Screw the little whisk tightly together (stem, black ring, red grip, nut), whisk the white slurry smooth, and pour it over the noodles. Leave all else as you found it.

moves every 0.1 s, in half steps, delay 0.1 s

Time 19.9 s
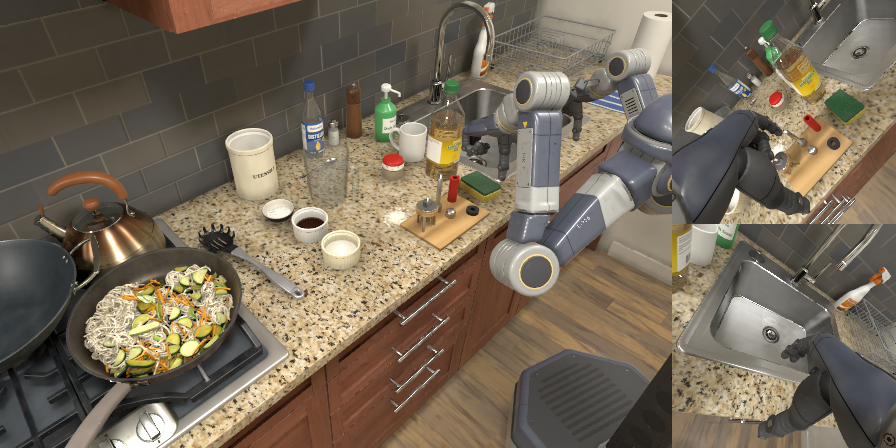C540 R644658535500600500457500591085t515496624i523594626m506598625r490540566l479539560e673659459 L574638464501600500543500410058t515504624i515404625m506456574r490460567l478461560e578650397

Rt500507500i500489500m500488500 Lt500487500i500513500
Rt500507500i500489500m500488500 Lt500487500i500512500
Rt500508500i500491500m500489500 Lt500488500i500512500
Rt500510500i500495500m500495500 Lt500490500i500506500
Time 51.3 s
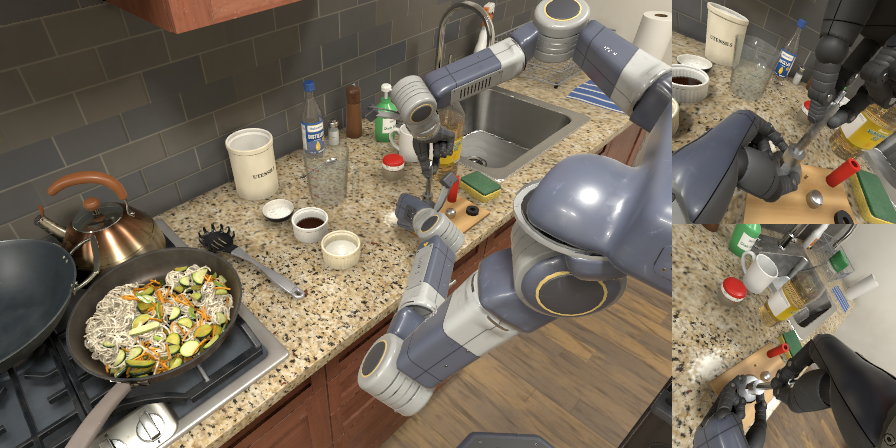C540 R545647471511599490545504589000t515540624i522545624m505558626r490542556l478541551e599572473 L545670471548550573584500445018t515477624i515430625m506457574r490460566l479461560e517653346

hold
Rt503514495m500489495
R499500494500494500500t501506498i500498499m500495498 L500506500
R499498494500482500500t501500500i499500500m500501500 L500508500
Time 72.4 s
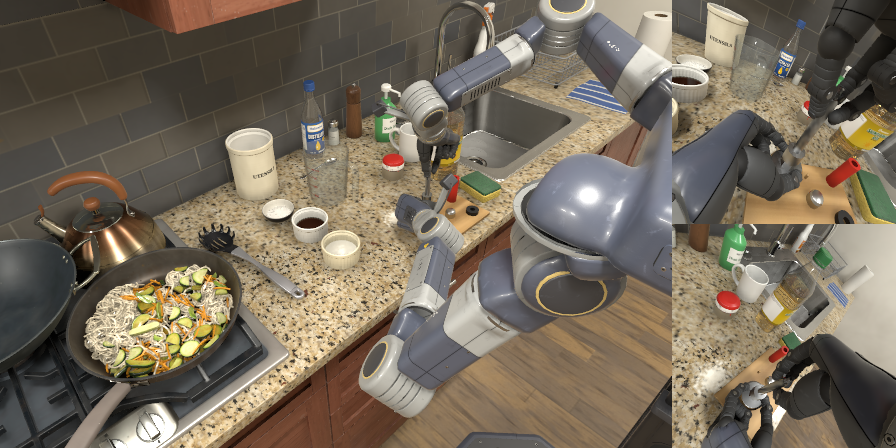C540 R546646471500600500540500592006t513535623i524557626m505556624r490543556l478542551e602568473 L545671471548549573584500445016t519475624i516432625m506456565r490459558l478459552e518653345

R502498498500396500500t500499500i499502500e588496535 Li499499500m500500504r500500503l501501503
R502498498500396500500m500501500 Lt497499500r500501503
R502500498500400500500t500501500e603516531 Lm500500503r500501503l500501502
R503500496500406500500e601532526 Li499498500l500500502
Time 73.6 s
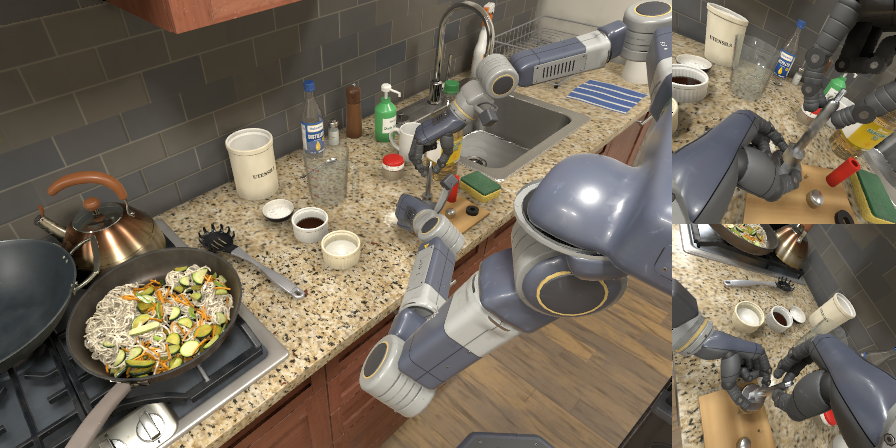C540 R546646471500600500400500499012t513533623i523561625m505560625r490543556l478541551e648581485 L546671471547549573584500445016t518475624i516431625m506456569r490459562l478460556e518653346

R500500498500424500500r500500501 Lt498486496i500512497m500500497l501499498
R500500498500414500500e453554505 Lt498489498i500509498m500500497r500500497l500500498
R500500500502404500500 Lt498492499i500506499m500500497r500499497l500500498
R500500500502398500500e409520499 Lt498494499i500504499m500499498l500500498
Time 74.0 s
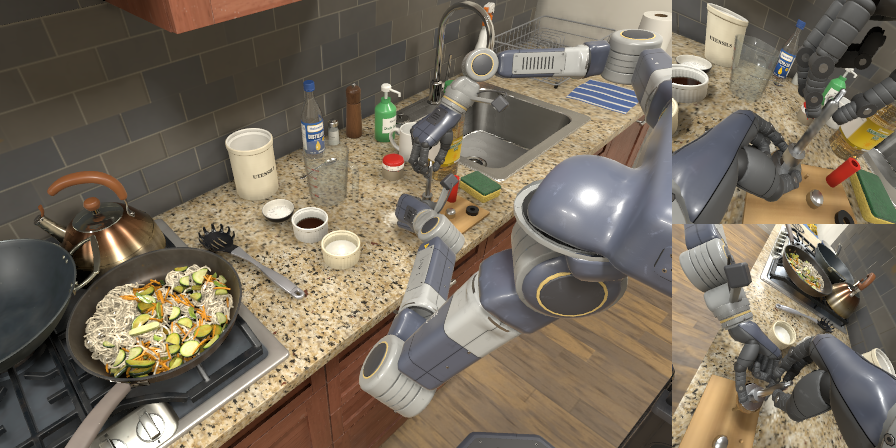C540 R547646471500600500417500444014t513533623i523562625m505561625r490542557l478541552e643593486 L545671471547549573584501445016t518475624i516432625m506456566r490459559l479459554e518653346

R500500498500394498500 Lt497496499i499502500m500499500r499498499
R500500498500402498500 Lt497497499i499501500m500500502r500499502l500500501
R500500498500416500500e412492481 Lt497498499i499500500m500500503r500500503l500500502
R500498500502442500500 Li499499500m500501504r500501504l500501503
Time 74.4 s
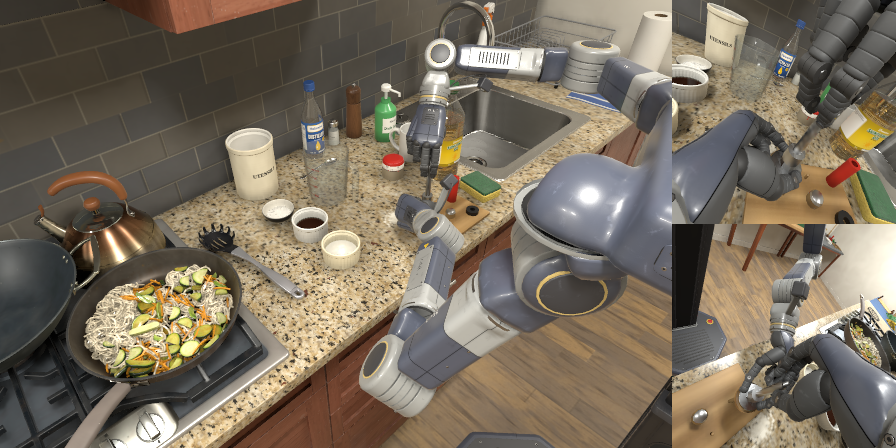C540 R546646471500600500479499402014t513533623i523562625m505561625r490542557l478541552e623596485 L545671471547549573584500445017t518476624i516432625m506456565r490458557l478459552e518653345

R500498500502474498500 Lt497498500i499498500m500500504r500501503l501501503
Lt497496500i499500500
Rt501501500 Lt498493499i500504499m500499500l501500500
R502500500502500500500 Lm500500497r500499498l500499498
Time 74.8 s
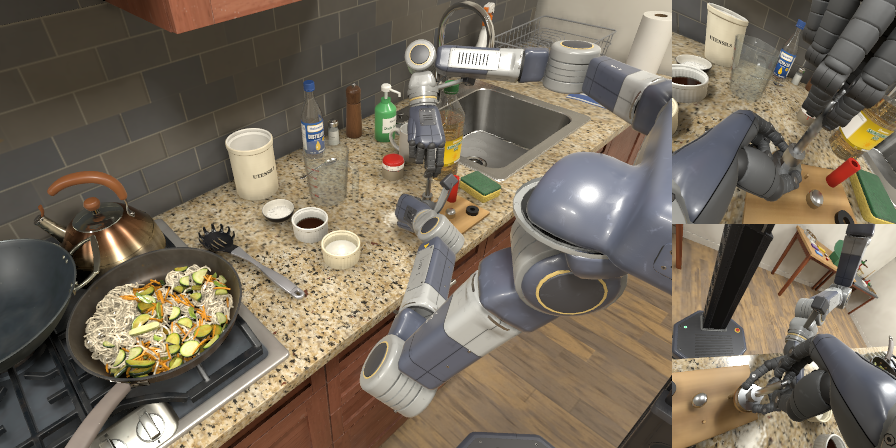C540 R546646471500600499505499400014t513532623i523562625m505561625r490542557l478541552e615595483 L545671471547549573584500445016t518475625i516431625m506456570r490459562l479460556e518653345

Lt498495499i500502500
Lt497497499i499501500
Rt501503501i500495500m501496501r500498509l501499508 Li499500500m500500501r500501500
R502500498500502500500 Lt497498499m500500502r500501501l500501501
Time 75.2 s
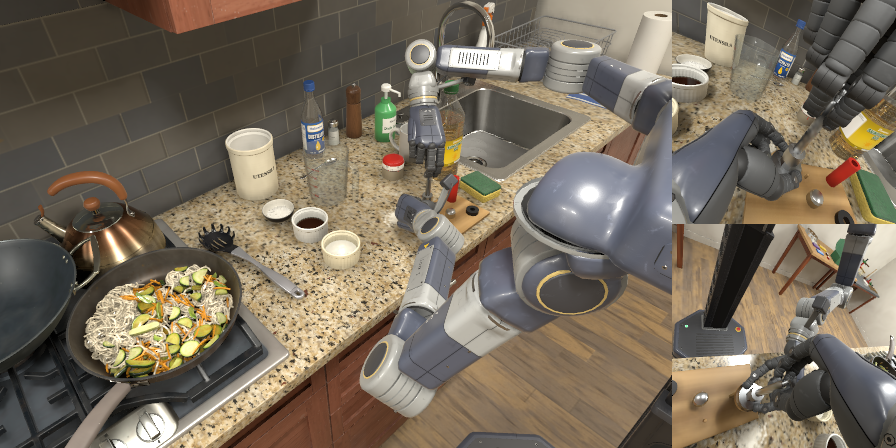C540 R546646471500600500505500400014t514533624i523562626m505561625r490542558l478540552e615595483 L545671471547549573584500445016t518475624i516432625m506456567r490458560l479459554e518653345

R502500498500504500500t501498501i500494500m501495500l501499506 Li499499500m500500503r500501502l500501502
R500500498500504500500i500494500m500494500 Lt497496499i499501500
R500500498500506500500i500494500m500494500 Lt498492498i500505499m500500499r499500500l501500500
R500500498500510500500t500502500m500497500 Lt498489498i500508499m500500497r500499497l501499498
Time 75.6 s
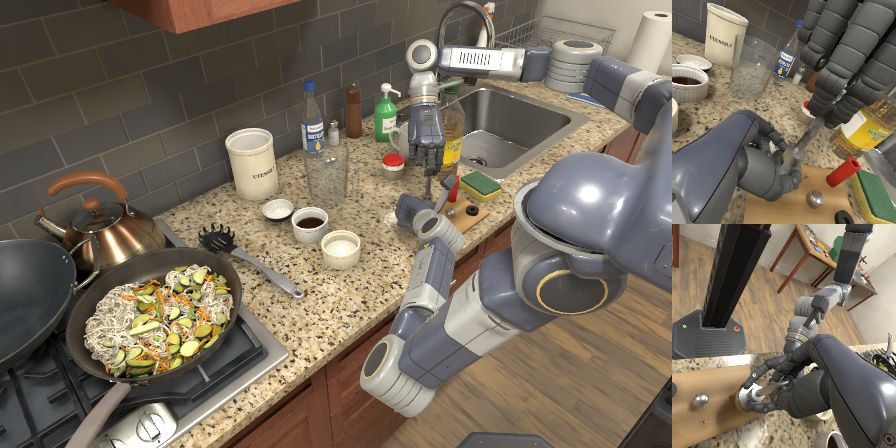C540 R546646471500600500502500400008t515532625i524555626m506554626r490540566l479539559e616595483 L545671471547549573584501445016t518476624i516432625m506456570r490459562l478460556e518653345

R502500500500532500500t501510498i499497498m500498498r500500499l500500499 Li500508498
R502500500500568500500t501516495i498495497m499496496r500500497l500500498e570502516 Lt498490498m500500497r500499497l500499498
R502500498500594500500t502519493i498493496m499493495l501500497 Lt498492499i500505499m500500497r500499497l500499498
R503498496500600500500t503517494i498492496r500500497e600498510 Lt497494499i499503500m500499498
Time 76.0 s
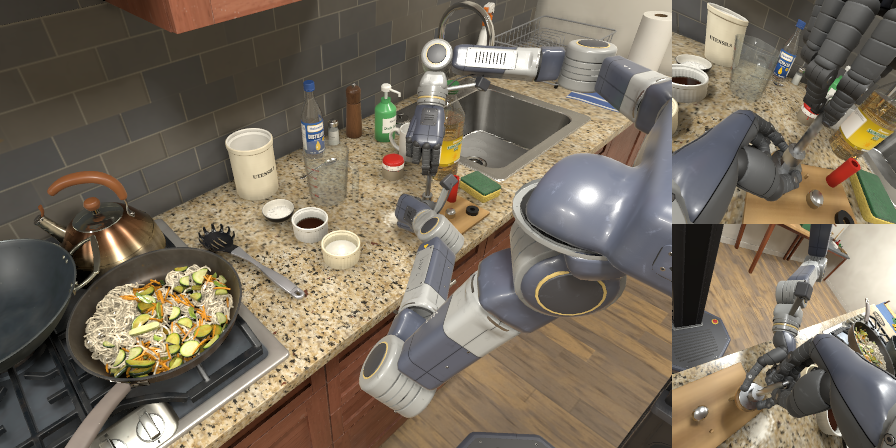C540 R546646471501600501466501406003t513535624i523553625m506553625r490540564l479539558e624595485 L545671471547549573584500445016t518476624i516432625m506456566r490458558l479459553e518653345

R501498496500600502500r500500497l501501497 Lt497496499i499501500m500499500r499500500
R501498496500598502500t505515495e577464501 Lt497497499i499500500m500500502r500501502l500501502
R501498496500590502500r500500497l500500498e555434496 Lt497498499i499499500m500501504r500501503l500501503
R499498494500576502500r499500497l500500498 Lt497499500m500501504r500501504l500501503
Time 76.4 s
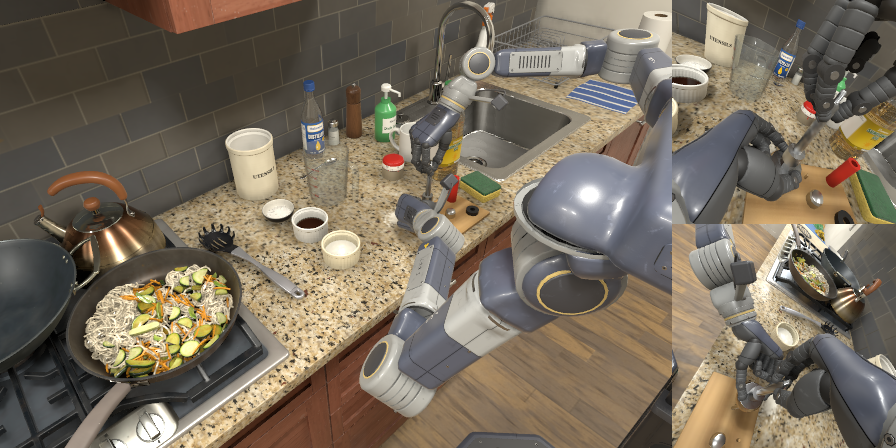C540 R546646471500600500411500454002t512536624i523553625m506554624r491540561l480540555e644592486 L545671471547549573584501445017t518476624i516432625m506456566r490458558l478459553e518653345

R499498494500566500500e507422491 Li499498500m500500504l501501503
R501498496500562500500t506516495r500501497l500501498e495434491 Lt497497500i499499500r500500502
R499498494500562500500e490472497 Lt498498499m500500501
R499498494500562500500e487512504 Lr500500501
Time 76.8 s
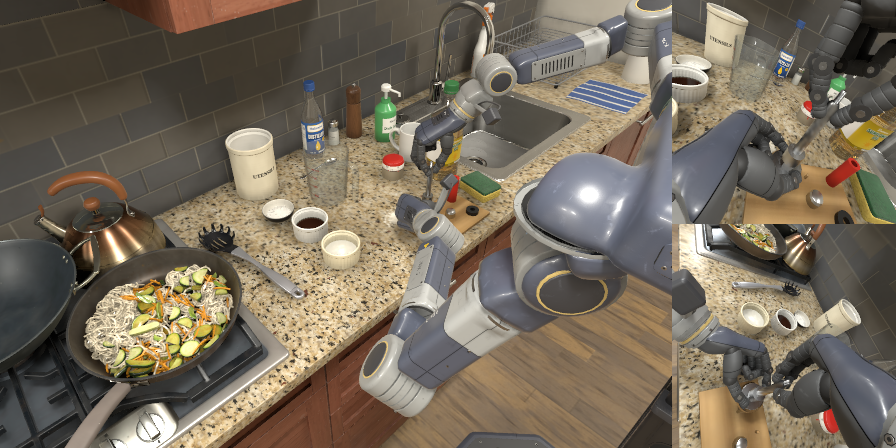C540 R547646471500600500400500504002t513536624i523553625m506554624r490541558l479540552e647576484 L545671471548549573584500445017t518476625i516432625m506456570r490459562l479461556e518653345

R499500496500564498500t506515495r499501499l500501499e477540509 Li499498500m500500501
R498500498500578498500e456554510 Lt498495499i499501500
R496500497502590500500 Lt498491498i500506499m500500498r500500498l500499499
R496500497502598500500r500502499 Lt499486497i501511498m500500497r500500497l500500498
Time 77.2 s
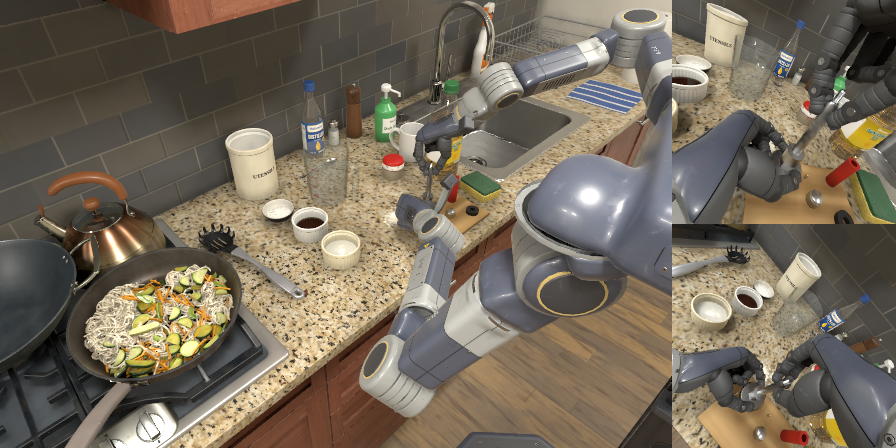C540 R547646471500600499417500555003t513536624i523553625m506554624r490542557l478541551e643583486 L546671471547549573584501445017t518476624i516432625m506456571r490459563l479461557e518653345

R497498495500600498500 Lt499484497i501512497m500500497l500500498
R496498497500602498500e383492481 Lt498486497i500510497m500500497r500500497l500499498
R496500497502602498500 Lt498489498i500507498m500500497l501499498
R498500498502602498500e398484467 Lt498492498i500505499m500500497r500499497l501499498
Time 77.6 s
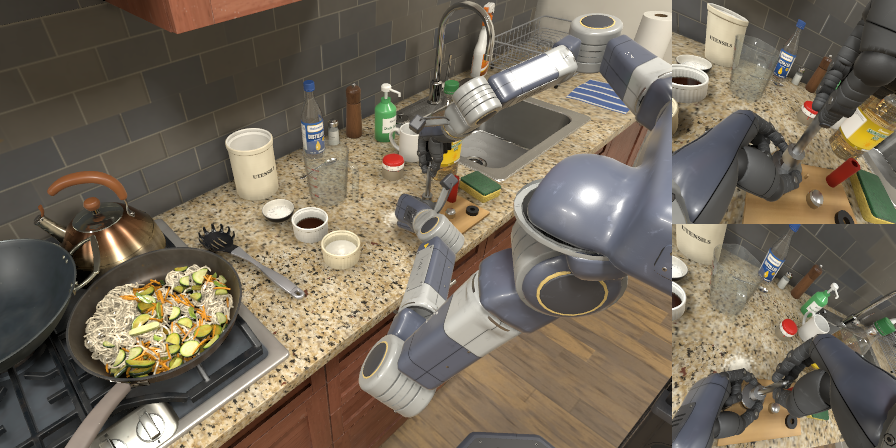C540 R546646471499600499478500598003t514536624i523554625m506554625r490543556l478541551e622584485 L545671471547549573584500445016t518476624i516432625m506456567r490459559l478460554e518653345

R498500498500600498500e405450456 Lt497494499i499503500m500499498l500499498
R498498498500588498500e422444455 Lt497496499i499501500m500499500r500499500l500500499
R496498497500572498500e441458459 Li499500500m500500502r500500502l500500501
R498498498500544498500 Lt497498500m500501503r500500503l500501503
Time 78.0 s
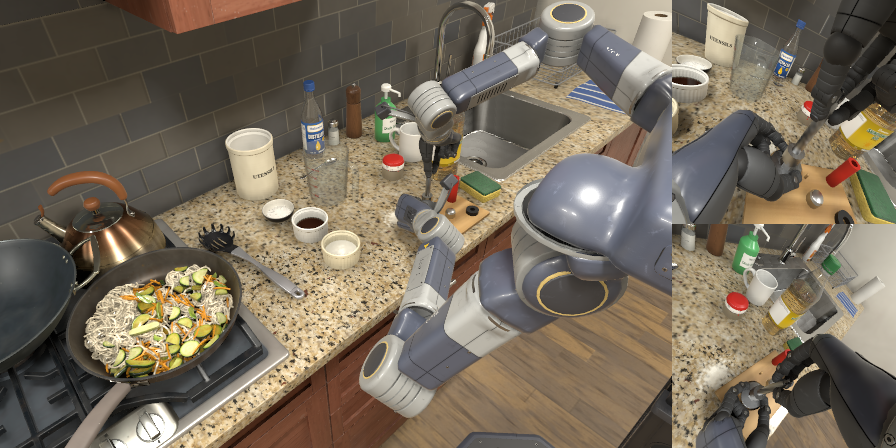C540 R546646471500600500546500589002t514536624i523554625m506554625r490543556l478541551e604576477 L545671471547549573584500445017t518476624i516432625m506455565r490458557l478459552e518653345

Re485494490 Li499499500m500501504r500501503
Lr500501503l501501503
R498498498500500500500 Lt497499499i499498500m500500503
Lr500500502l500501502
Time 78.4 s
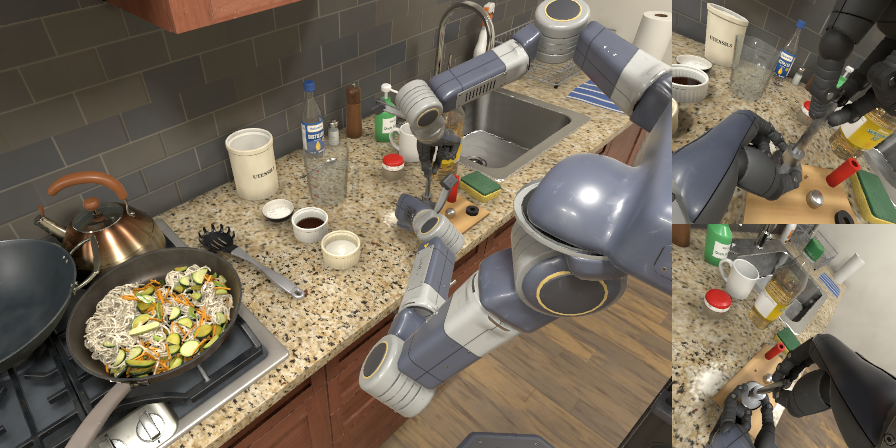C540 R546646471500600500557500582002t514536624i523554625m506554625r490543556l478541551e600573474 L545671471547549573584500445016t518475624i516432625m506456569r490459562l479460556e518653345

Rt505512496i498492497m500493497 Lt497500500m500500502
R498498498500490500500t502505499i499497499m500497499 Lt497496500i499502500l500500501
R498498498500478500500t500499500i500501500m500501500 Lt497491498i500506499m500500499r499500499l501499499
R498498500500446500500t500498500i500502500m500502500e527482510 Lt498486497i501511498m500500497r499500497l501499498
R498498500500414498500t500497500i500502500m500503500 Lt497490497i500508498
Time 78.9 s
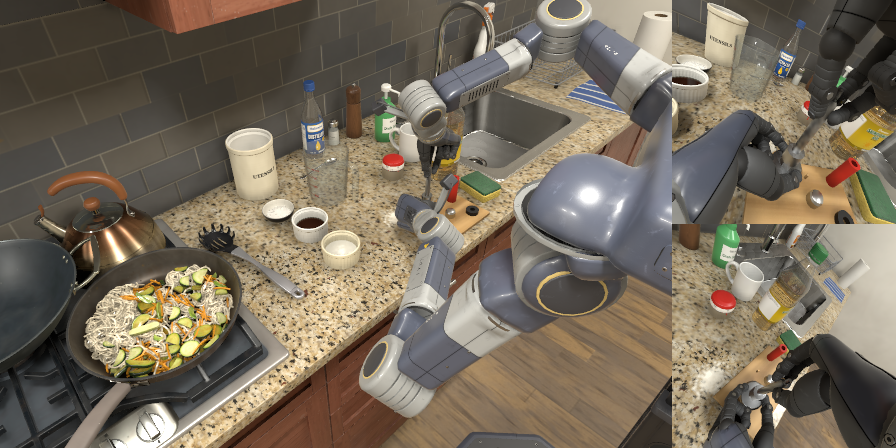C540 R546646471499600500550500586004t514536624i524555625m506555625r490543556l478541551e601573474 L545671471547549573584500445016t518475624i516432625m506457571r490459563l479460557e518653345

R500498500500400498500t500496500i500503500m500504500e568470522 Lt497492498i500505499m500500497r500500497l500500498
R500500498500398500500i500505500m500507500r500500503l501498502 Lt497495499i500503499m500500497r500499497l500500498
R500500498500398500500t501498500m500506500r500498506l500498505e592480523 Lt497496499i499502500m500499498r500499498l500499498
R502500498500398500500i500503500m500504500r500499504l500498505e603506527 Li499501500r500499500l500499500
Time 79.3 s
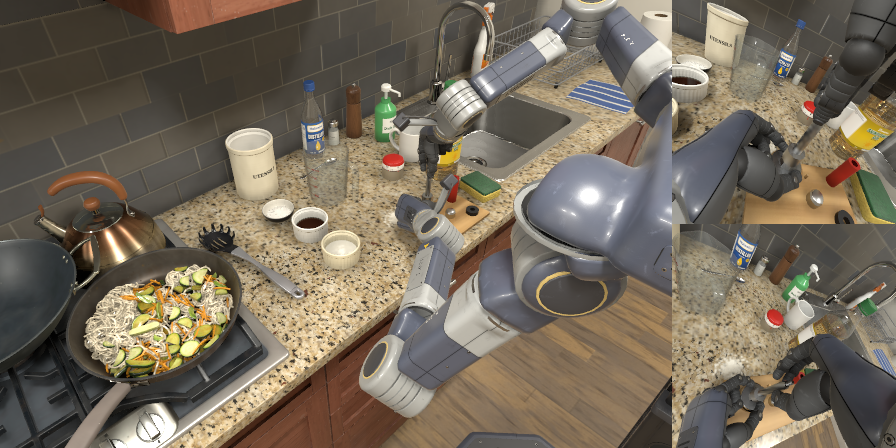C540 R546646471500600500482500598013t514532624i524560625m506560625r490543557l479541551e615567479 L545671471547549573584500445016t518475624i516432625m506456567r490459559l478460554e518653346

R502498498500404500500m500501500r500498505 Lm500500501r500500501
R502498500498410502500m500499500r500499504e600550522 Lt497497500l501501501
R502500500498418500500r500498503l501500502 Li499500500m500500502r500500502l501501501
R502500502500428500500r500500502 Lm500500502r500500502l501501501
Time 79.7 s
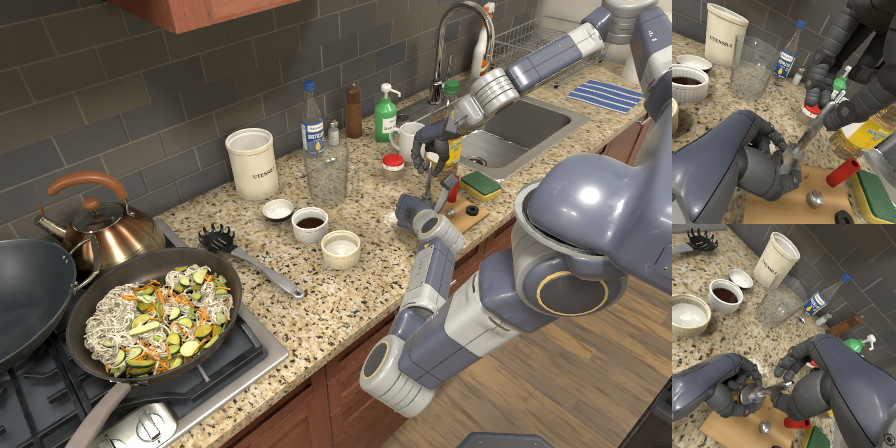C540 R546646471501600500420500560017t515531624i524562625m506563625r490541563l478539556e637571484 L545671471547549573584501445016t518475624i516432625m506456567r490458559l478459554e518653345

R500500502500432502500r500500502 Lt497498499i499499500m500500502l500500502
R500500500500434502500l500500502 Lt497499499i499498500m500500502r500501502l500500502
R500498500500436502500 Lm500500502r500501502
R500498500500436500500e511580508 Lt497498500i499500500m500500502l501501501
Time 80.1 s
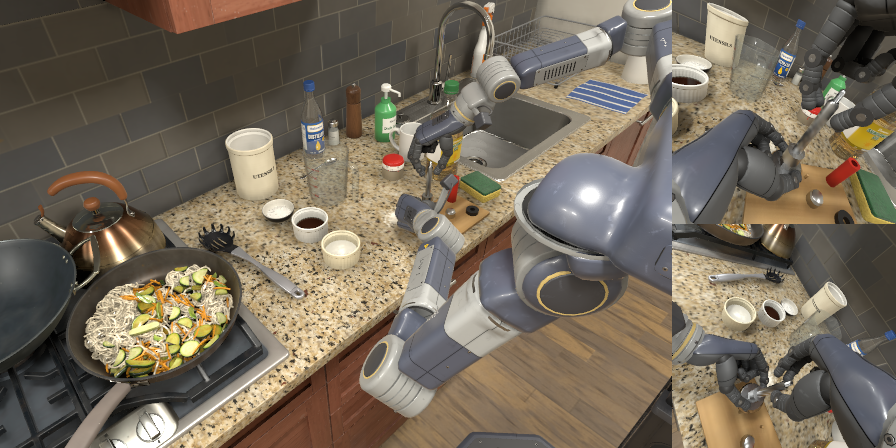C540 R546646471500600500401500511016t515531624i524562625m506563625r490540566l479539559e647577485 L545671471547549573584501445016t518475624i516432625m506456569r490459561l478460556e518653345

R500500500500434500500e495608505 Lt498494499i500504500l501500500e495502503
R502500500500432500500 Lt498489497i500509498m500500498r500499498l500500498
R502500500502438500500 Lt498488497m500500497r500500497l500500498
R500500498502464500500 Lt498491498i500506499m500500497r500500497l500499498
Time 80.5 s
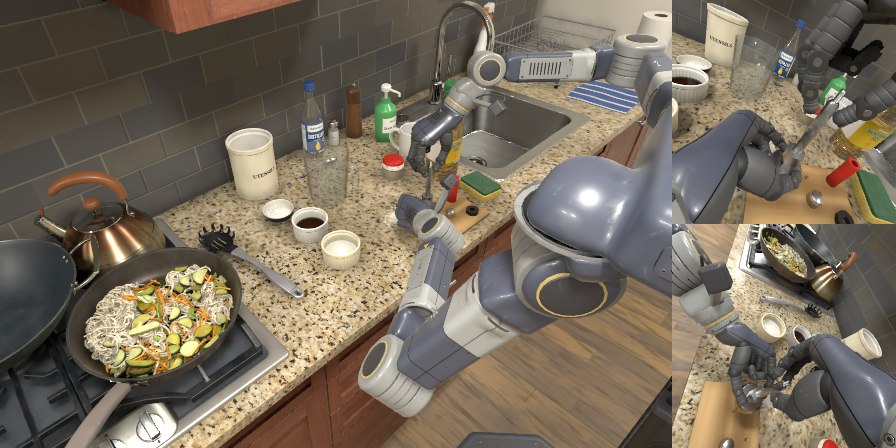C540 R546646471500600499407500463016t515531624i524562625m506563625r490540566l479539560e646596486 L545671471547549573584501445016t518476624i516432625m506456570r490459562l479460556e517653346

Lt498493499i500504499m500500497r500500497l501499498
Lt498494499i500503500m500500497l501499498
Lt497495499i499501500r500499499
Rt500504500i500495500m500496500 Lt497497500i499500500m500500501
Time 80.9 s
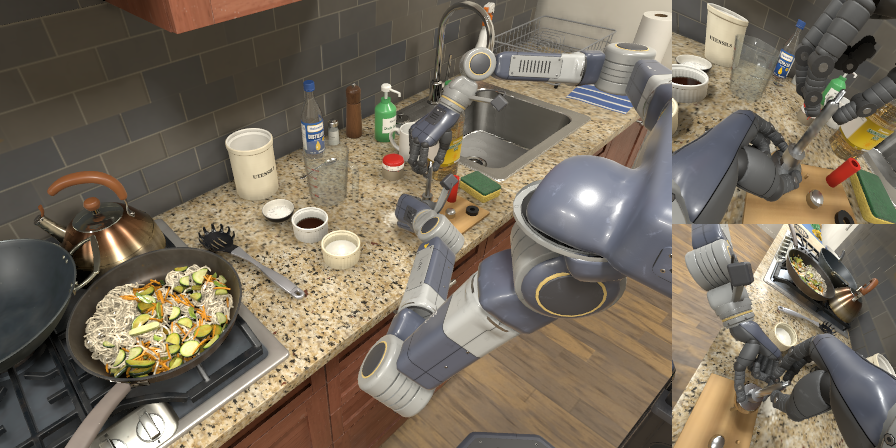C540 R546646471500600500414500448016t515531624i524562625m506563625r490540566l479539560e644598486 L545671471547549573584501445016t518476624i516432625m506456566r490459559l479459553e517653346

Lt497498500i499499500m500500502r500500502l500501502
R500500500500502498500t500504500i500494500m500495500 Lm500500503r500500503
R500500498500504500500t500499500i500494500m500495500 Lt497499499i499498500m500500503r500500503l500501503
R500500498500506500500t500498500i500494500m500495500 Lm500500503r500500503
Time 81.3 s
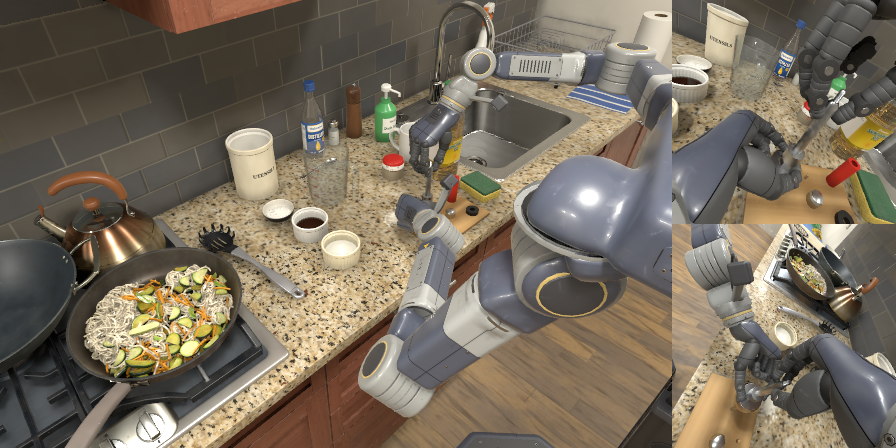C540 R546646471500600500414500449010t515533624i524558626m506559625r490540566l479539560e644598486 L545671471547549573584501445016t518475625i516432625m506456567r490459560l479460554e517653346

R500500498500510500500i500494500m500495500 Lm500500503l500500502
R500500498500520500500m500495500 Lt497497500i499501500
R500500500500544500500t501506499i499497499m500499499 Lt498492499i500505499m500501500
R502500500500566500500t501512497i498495497m500497497r500500497l501501498 Lt498487497i500509498m500500497r499500497l501499498
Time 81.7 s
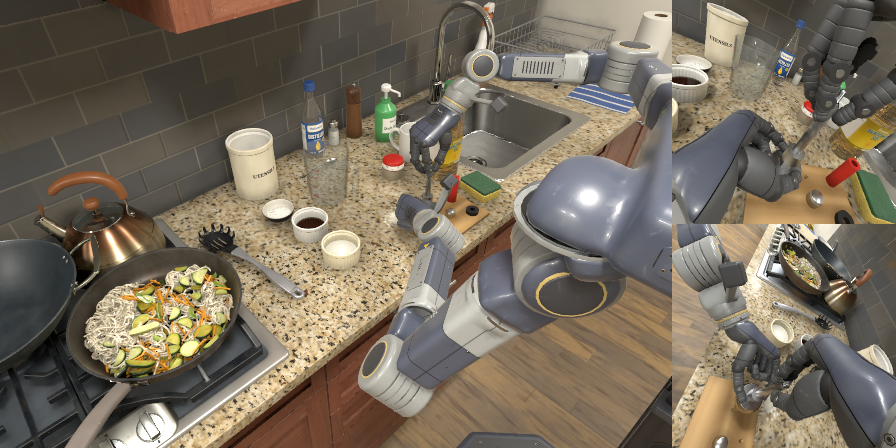C540 R546646471500600500410500457006t515531624i524552626m506553626r490540566l479539560e645597486 L545671471547549573584501445016t518476624i516432625m506456571r490459563l478460557e517653346

R502500498500574500500t502516495i498494496m500495496 Lt498488497
R502498498500574500500t502511497i498495497r500500497l501500497e500458500 Lt498491498i500507499m500500497l501499498
R500498498500572500500i498494498m499493497r500500497l500500497 Lt498494499i500504500m500500497r500499497l500500498
R500498498500576500500t503511497i498493498m499491496r500500497 Lt497496499i499502500l500500498
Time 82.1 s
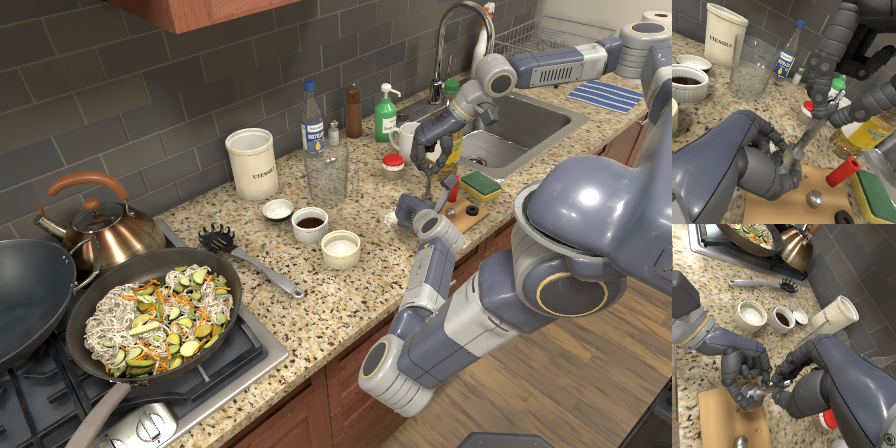C540 R546646471501600500400501508003t514535624i524551625m507555625r490540563l479539557e649588486 L546671471547549573584501445016t518475624i516432625m506456568r490459560l479459555e517653346

R501498496500580500500t503512496i498492497r500500497l500500498 Lt497497499i499501499m500499499r500499499
R500498498500586502500t503514496i498492497m499490496r500500497l501501498e435492503 Lt497498499i499500499m500500501r500500501l500500501
R500498498500594500500t504515495i498492497m499490495l501501498 Li499499500m500500503r500501502
R501498496500598500500i498492497m499489495r500501497l500501498e396496491 Lt497496499i499501500r500501503l501501502
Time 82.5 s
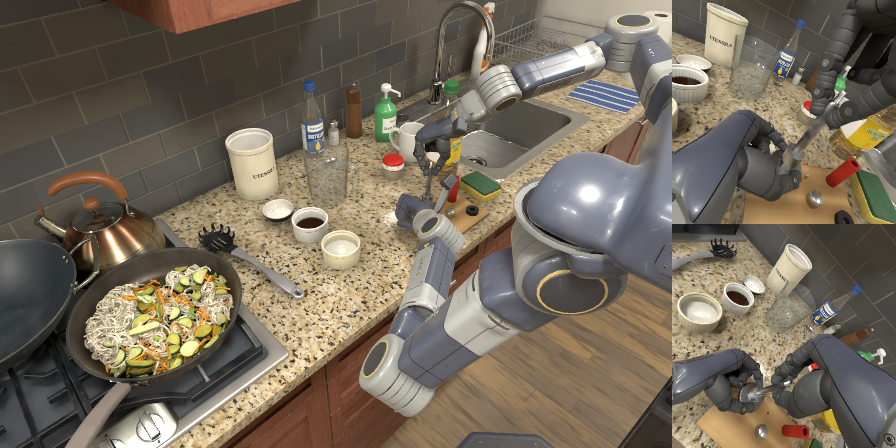C540 R546646471500600500422500563002t514535624i524550625m506554625r490540560l479540554e639585486 L545671471547549573584500445017t518476624i516432625m506456566r490458559l478459553e518653345

R501498496500600500500t504515495i497491497l500501498 Lt498492498i500505499r500500502
R501498496500602498500e396510479 Lt498486497i500510498m500500499r500499499l501500499
R501500496498600498500r499501499l500501499e396484467 Li500511498m500500497r500499497l500499498
R501500494498594498500e411452461
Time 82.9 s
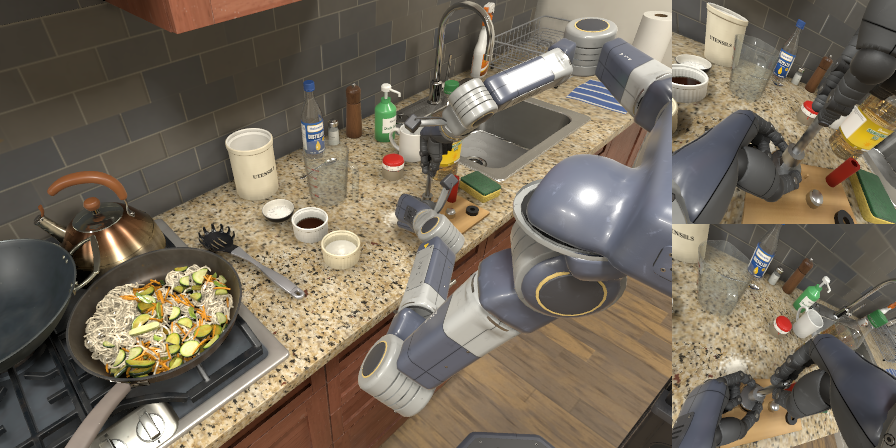C540 R546646472499600500486500599002t514535624i524550626m506554626r490541557l479541552e618586483 L546671471547549573584500445016t518476624i516432625m506456568r490459561l479460555e517653346

R501498494500582498500e427446459 Lt498489498i500508498m500500497r500499497l500499498
R501498494500558498500t505516495m499488494r500502499e452462469 Lt498492499i500505499l500499498
R501498496498528500500 Lt498494499i500503499m500499498
Lt498496499i500501500m500499500r500500501l501500500
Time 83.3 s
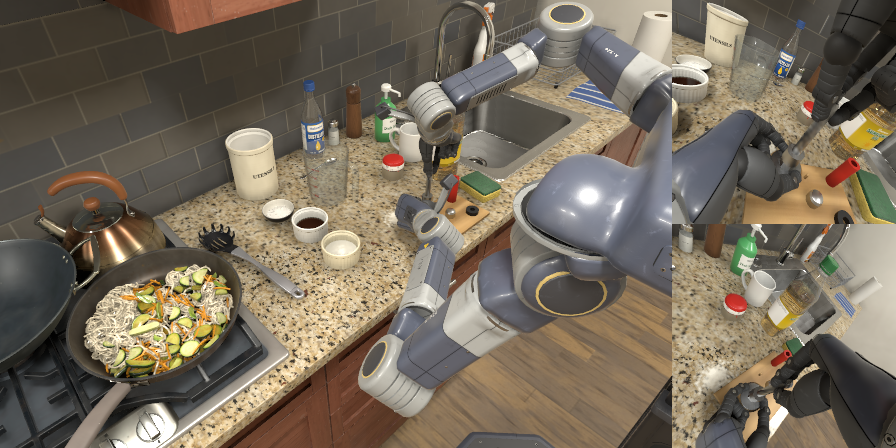C540 R546646471500600501544499590000t513537624i523547625m505554626r490542556l478542551e603576476 L545671471548549573584500445016t518475624i516432625m506456564r490457557l478459552e517653346

Rt503510497i499496498m501493497 Lt497497499i499500500m500500502r500501502l501501502
Lt497498499i499499500m500501504r500501503l501501503
Lt497499500m500501504r500501503l500501503
Li499499500m500500504r500501503l500501503
